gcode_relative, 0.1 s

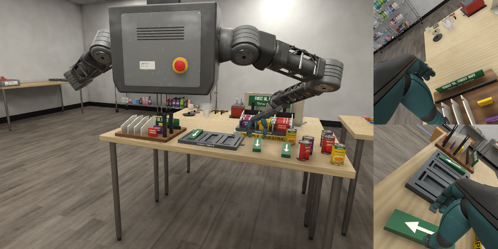R 468 -339 69, -1 1 -100, 18 98 0, 54, tips 15 12 125, 21 82 126, 4 81 125, -13 82 121. L 564 295 334, 0 0 -100, -100 0 0, 96, tips 15 12 123, 21 -106 124, 4 -106 125, -13 -107 122. Base. Camera -834 -244 431, 95 21 -24, 21 -98 0

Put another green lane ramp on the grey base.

T1 G91 G1 X-5.9 Y-22.4 Z-0.3 A0.0 B-0.3 C0.0 S54.2
